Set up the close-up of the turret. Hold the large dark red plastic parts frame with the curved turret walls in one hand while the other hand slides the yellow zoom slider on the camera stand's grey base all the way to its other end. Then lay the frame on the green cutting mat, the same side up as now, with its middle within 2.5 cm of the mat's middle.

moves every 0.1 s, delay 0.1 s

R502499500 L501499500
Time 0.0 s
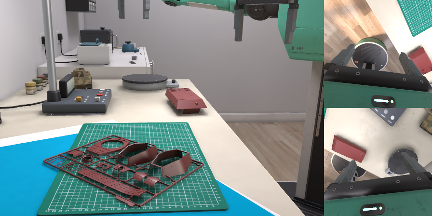C516 R476496546500600500425500566110e516468627 L559509442500600500425500566110e640472401

R497503495500502501500 L495503496498500501500
R491510487499506502481e494495490 L485509490496499503490
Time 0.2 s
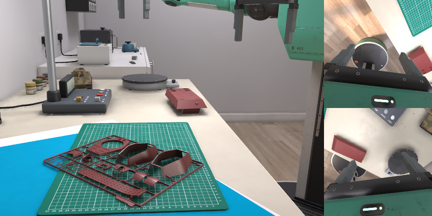C516 R476496546500600500425500566110e516468627 L558509442500600499425500566110e640472401

R484518478499510503500e490496484 L473515483494499506500
R478525470498512504477 L464520478492499507480
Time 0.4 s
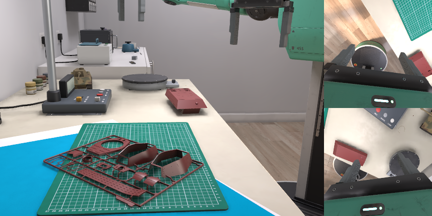C516 R473499543498600499429499571091e515467625 L554512440497600496424500565100e639473401

R475528466497514505500 L460523475490499508500
R474529465497515505477e486490471 L458524474489499509489
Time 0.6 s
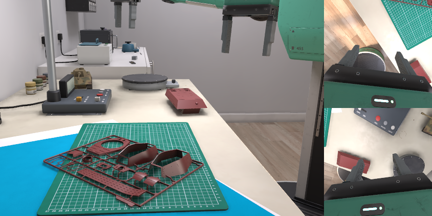C516 R468505536495600498436498577068e512466620 L545517434492599490424501565089e636474403

R474529466497515505500e485494468 L459524474489499509500
R474530466497515505477e486495467 L459524475489499509488
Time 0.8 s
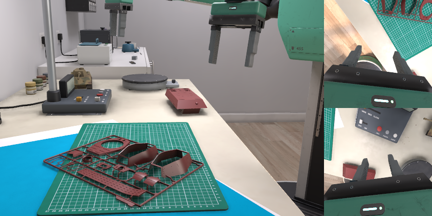C516 R462512528492600497446498584047e509463615 L536522429486597482423501564078e632475406

R475530467498514505500e487494465 L459524475489499509500
R475531468498514506474e487495461 L459525475489498509487
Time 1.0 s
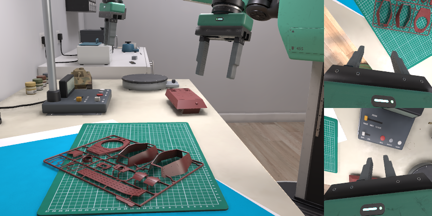C516 R456519521489599497455498589025e506462608 L527528424480595474423501564066e628477409

R476532468497515506500 L460526475489499510500
R476532469497515506500 L461527476490499510500
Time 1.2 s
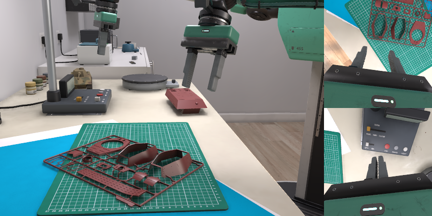C516 R450526514484599497465497594000e503461600 L518534418475591467422501562053e624480413

R477533470497515505500e489513460 L461527476490499509500
R477535471497515505500e490516458 L462529477489499509500
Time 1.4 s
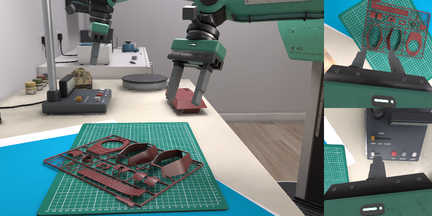C516 R445533507480598497476498597000e501462591 L509540413469587460421500562053e619483417

R481533476498513505500e493514462 L469527481490499508500
R487525482498510504500 L477523486492499507500
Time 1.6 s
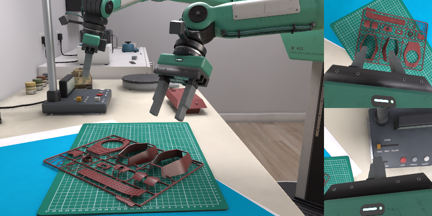C516 R440542501478597498487499599000e499465583 L501546408465581454421501561053e614487423

R493514490498506503500 L488514491495499505500
R498504497 L496504497
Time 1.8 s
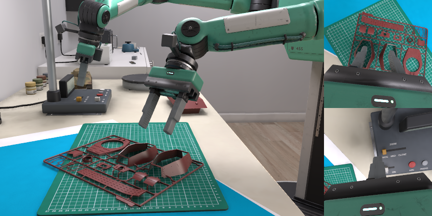C516 R438547497475597499493500600000e498468577 L496551405462578450420500560053e610491429

R501499500
hold
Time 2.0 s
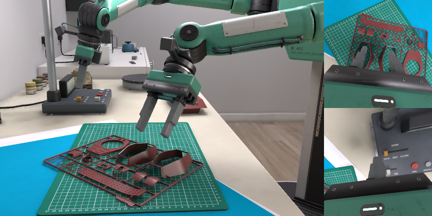C516 R437548497474597498494500600000e498468576 L495551405461577449420500560053e609492430

hold
hold
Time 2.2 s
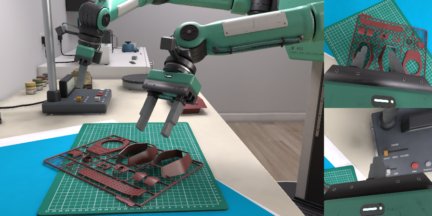C516 R437548497474597498494500600000e498468576 L495551405461577449420500560053e609492430

hold
R502497501 L503498501
L504497501
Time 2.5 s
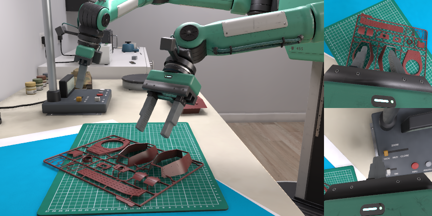C516 R437548497474597498494500600000e498468576 L495552405461577449420500560053e609493430

R502497500 L503498500
hold
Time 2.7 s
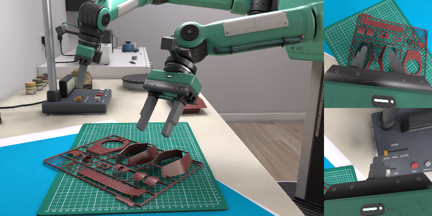C516 R437547497474597498494500600000e498468576 L496551405461577449420500560053e610492430

hold
L501509501
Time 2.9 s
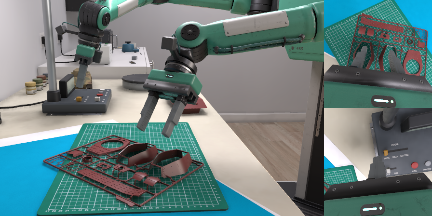C516 R437547497474597498494500600000e498468576 L496551405461577449420500560053e610492430

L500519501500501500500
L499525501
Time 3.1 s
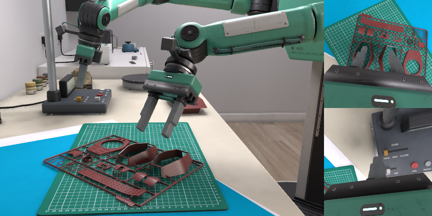C516 R437547497474597498494500600000e498468576 L496553405461577449420500560053e609493430

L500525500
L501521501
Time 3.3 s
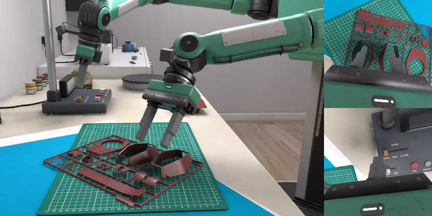C516 R437547497474597498494500600000e498468576 L495558405461577449421500561053e608496433

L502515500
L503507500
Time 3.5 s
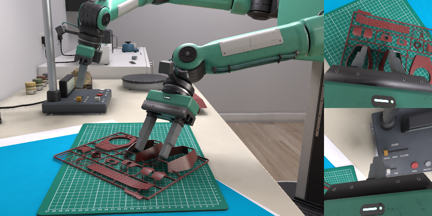C516 R437547497474597498494500600000e498468576 L495564405461577449421500561053e608499435

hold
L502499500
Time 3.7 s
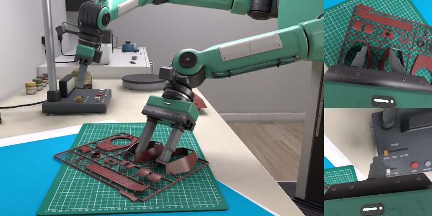C516 R437547497474597498494500600000e498468576 L495566405461577449421500561053e608500435

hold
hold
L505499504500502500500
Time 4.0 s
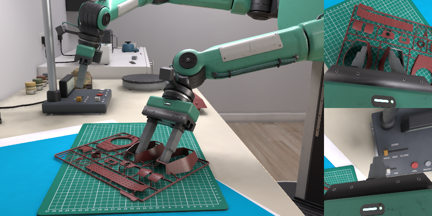C516 R437547497474597498494500600000e498468576 L495566405461577449421500561053e608500435

L508499508500504500500
L510498508500504500500
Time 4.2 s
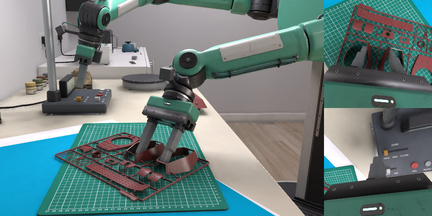C516 R437547497474597498494500600000e498468576 L495566406460577450421500562053e608500434

L509498508500504500500
L506498505
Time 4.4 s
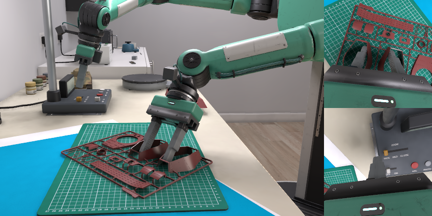C516 R437547497474597498494500600000e498468576 L497566408459577451423500564053e611500430

hold
hold
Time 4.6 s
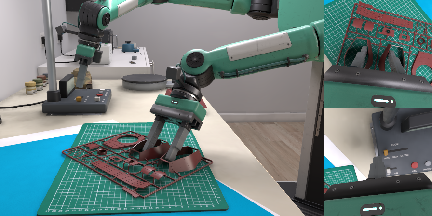C516 R437547497474597498494500600000e498468576 L498566409458577452425500566053e612499428

hold
L504499502500502501507
L506499504500503501500
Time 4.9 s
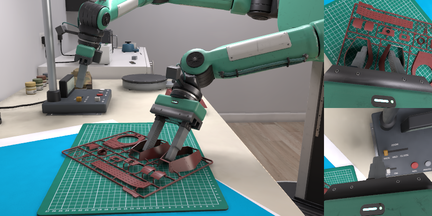C516 R437547497474597498494500600000e498468576 L498566409458577452425500566053e612499428

L507498505500503500500
L507498505500503500500
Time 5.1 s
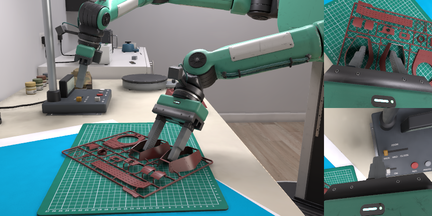C516 R437547497474597498494500600000e498468576 L499566410456576453426500568060e614499426

L505499504
hold
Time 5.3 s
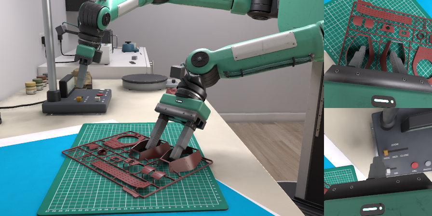C516 R437547497474597498494500600000e498468576 L500566411455576454428500569060e615499424

hold
L501499500500500500495
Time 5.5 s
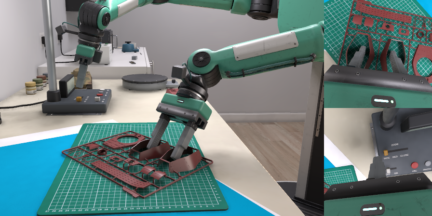C516 R437547497474597498494500600000e498468576 L501566411455576454428500570060e615499424

hold
L502499500500500500495
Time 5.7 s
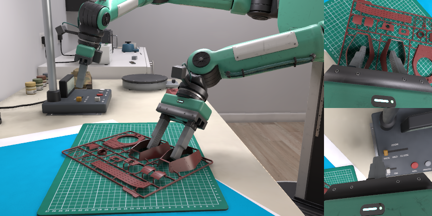C516 R437547497474597498494500600000e498468576 L501566411455576454428500570055e615499424

hold
L502499500500500500495
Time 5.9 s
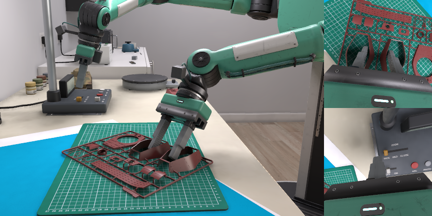C516 R437547497474597498494500600000e498468576 L501566411455576454428500570050e615499424

hold
L501499500500500500495
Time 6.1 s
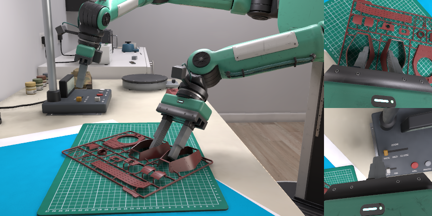C516 R437547497474597498494500600000e498468576 L501566411455576454428500570045e615499424

hold
L501498500500500500495
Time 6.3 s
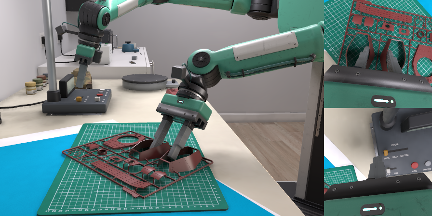C516 R437547497474597498494500600000e498468576 L501566411455577454428500570042e615499424

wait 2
L502499501
L502498501
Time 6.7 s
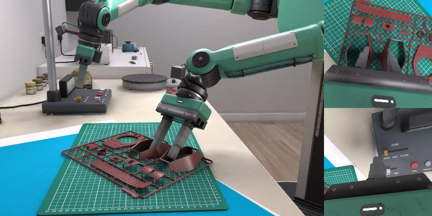C516 R437547497474597498494500600000e498468576 L501566411455577454428500570042e615499424

L502492500
L501485500500501500500
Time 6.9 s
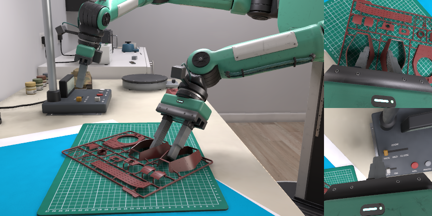C516 R437547497474597498494500600000e498468576 L501566411455577454428500570042e615499424

L500484501500506500500
L499485501500512501500
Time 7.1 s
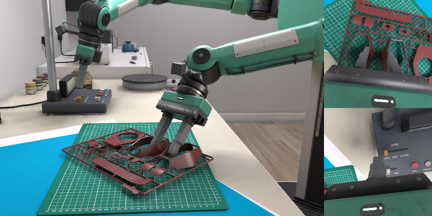C516 R437547497474597498494500600000e498468576 L501563411455577454429500570042e615497423

L499486501500515501500
R501500500 L499487501500516500500
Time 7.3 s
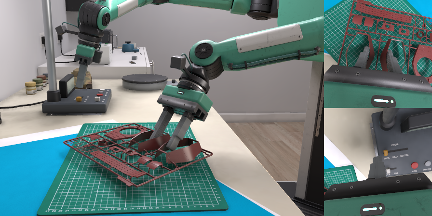C516 R437547497474597498494500600000e498468576 L500560411451576458435500576042e617495421

R498507501 L498487502500517500500
R495514501 L498487500500517501500
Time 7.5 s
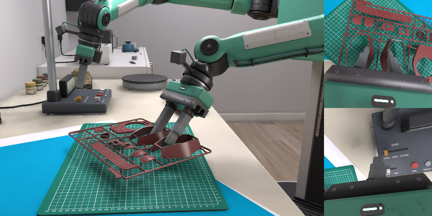C516 R437547497474597498494500600000e498468576 L500558412447577464444501583042e620494418

R495518500 L498488500501516501500
R497518499 L498489499501516500500
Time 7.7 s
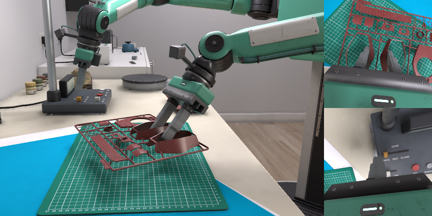C516 R436551497474597498494500600000e497470575 L499555412442576471456500590042e622493416

R500516500 L497490498500516500500
R501511501 L497491497500515500500
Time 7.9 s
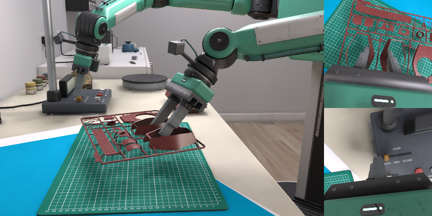C516 R435555497474597498494500600000e497472573 L498553411439577479467500594042e623492414

R502505501 L499494498500509501500
hold
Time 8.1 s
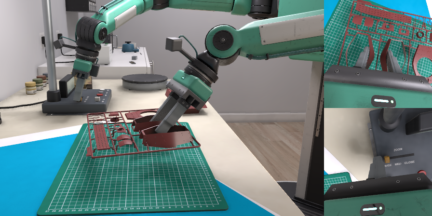C516 R435558497474597498494500600000e497474573 L497551411438577486478500597042e624492413

hold
R501498500
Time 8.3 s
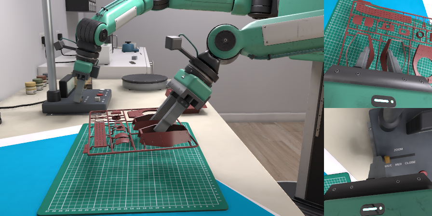C516 R435559497474597498494500600000e497474573 L497551410437576487480500598042e625492413

R501498501
R501499507
R500499514
